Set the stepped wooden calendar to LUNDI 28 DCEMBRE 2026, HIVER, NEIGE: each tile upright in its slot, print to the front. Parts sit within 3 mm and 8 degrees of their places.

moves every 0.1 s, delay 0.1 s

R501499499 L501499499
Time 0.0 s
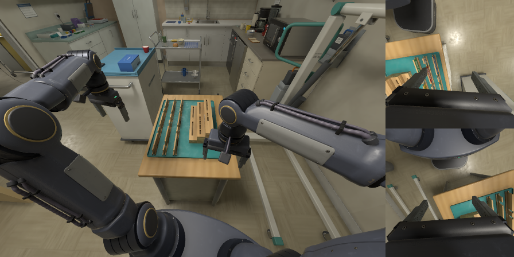C546 R525600313501600500404501527110e576531255 L413594363500600500404500527110e428534286

B499502499
B497508496
B495517492
B492526488
R498500499 B490533485
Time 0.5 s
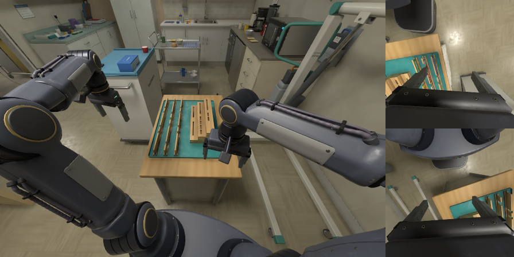C546 R525600313500600500404500527110e575531254 L413594363500600500404500527110e428534286

B488540482
B486548478
L498500499 B484553475
B483557473
B481561472
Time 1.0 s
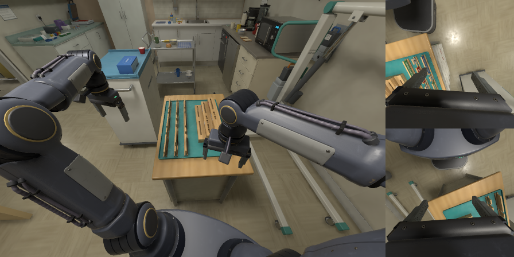C546 R525600313501600500404501527110e576531255 L413594363500600500404500527110e428534286

B480566470
B481567469
B481567469
B480567469
B481565470
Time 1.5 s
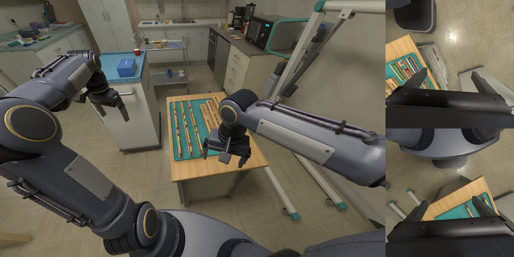C546 R525600313501600500404501527110e576531255 L413594363500600500404500527110e428534286

B482562471
B483558473
B483554475
B485548478
B487541481
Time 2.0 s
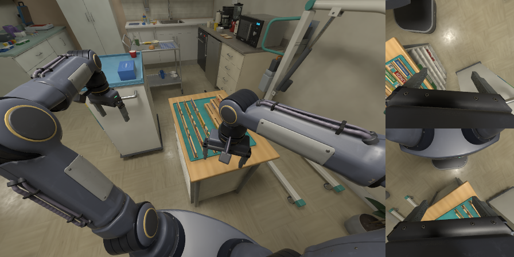C546 R525600313501600500404501527110e577531255 L413594363500600500404500527110e429534286

B490533484
B492527487
B495518492
B497510496
B499504497
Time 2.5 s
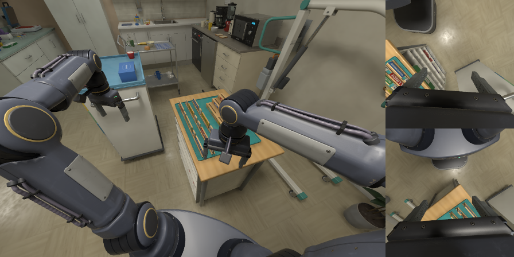C546 R525600313501600500404501527110e577531254 L414594363500600500404500527110e429534286

B499504493
B499509487
B499516480
R498499499 B498522473
B497527465
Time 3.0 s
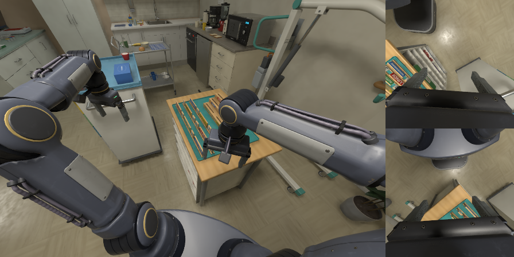C546 R525600313501600500404501527110e577531255 L413594363500600500404500527110e429534285

B497531459
B498537452
B498540448
B497545442
B497549436
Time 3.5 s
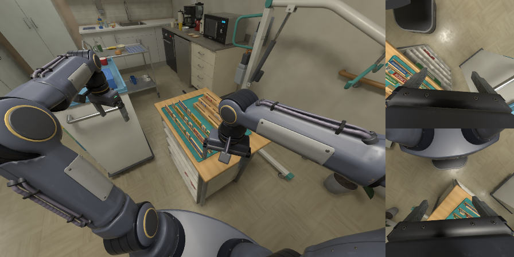C546 R525600313501600500404501527110e576531255 L413594363500600500404500527110e428534286

B497552432
B497555429
B497558425
B497559422
B497562419
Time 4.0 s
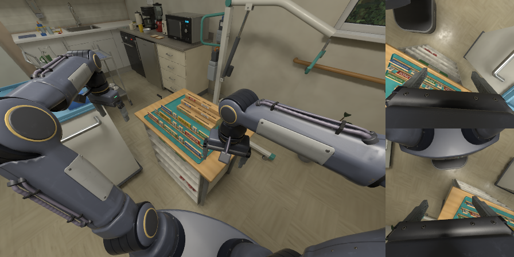C546 R525600313501600500404501527110e576531255 L413594363500600500404500527110e428534286

B497563418
B497564418
B498564417
B498563417
B498564415
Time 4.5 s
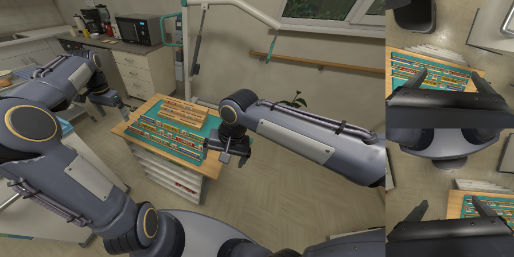C546 R525600313501600500404501527110e576531255 L413594363500600500404500527110e428534286

B497563419
B497562420
B497559423
B497557425
B497553431
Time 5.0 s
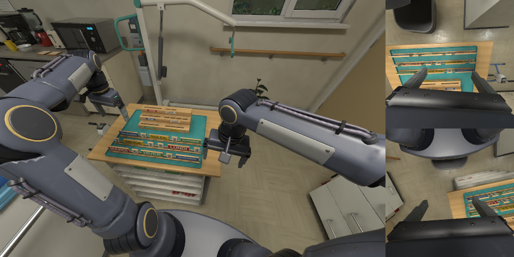C546 R525600313501600500404501527110e576531255 L413594363500600500404500527110e429534286

B497550435
B497546440
B497543444
B498538451
B498534455
